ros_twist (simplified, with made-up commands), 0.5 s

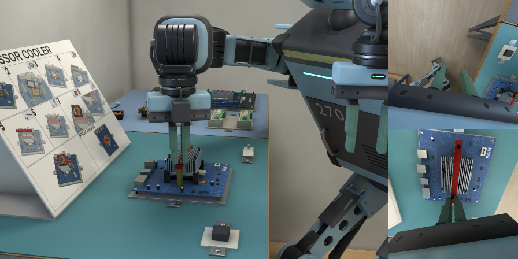R 592 57 76, -1 1 -100, -95 31 1, 7. L 400 313 148, 0 0 -100, 81 -59 0, 34. Base. Camera 912 748 348, -43 -86 -28, -89 45 1

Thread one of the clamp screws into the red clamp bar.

right_twist: {linear: {x: 0.000, y: 0.000, z: 0.000}, angular: {x: 0.00, y: 0.00, z: 0.00}}
right_gripper: {position: 0.022}
left_twist: {linear: {x: 0.000, y: 0.000, z: 0.000}, angular: {x: 0.00, y: 0.00, z: 0.00}}
left_gripper: {position: 0.034}
cmd_vel: {linear: {x: 0.000, y: 0.000}, angular: {z: 0.000}}
